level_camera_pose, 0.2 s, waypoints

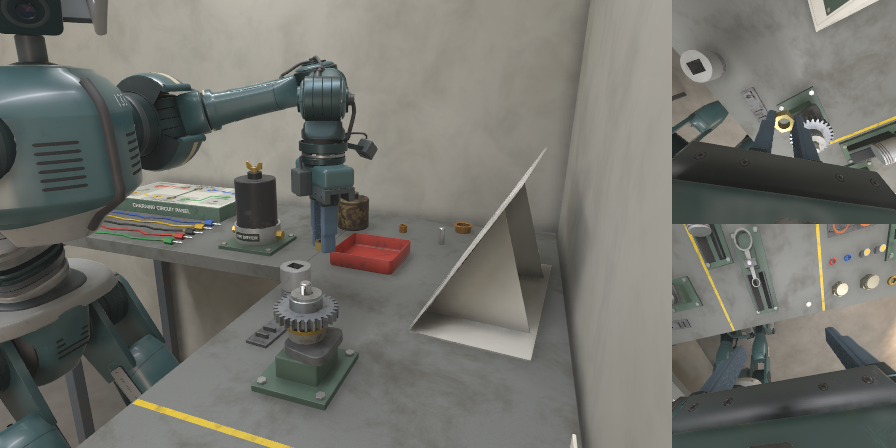R -299 58 269, 0 100 0, -37 0 -93, 110. L -20 235 674, -1 100 1, 43 1 -90, 23. Base. Camera 406, 0 29 96, 100 1 0
R425514317500600500463500407110 L495559418499600501543501410023 B500500500

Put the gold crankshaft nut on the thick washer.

R425515317500600500462500407110 L492559407499600501556501417001
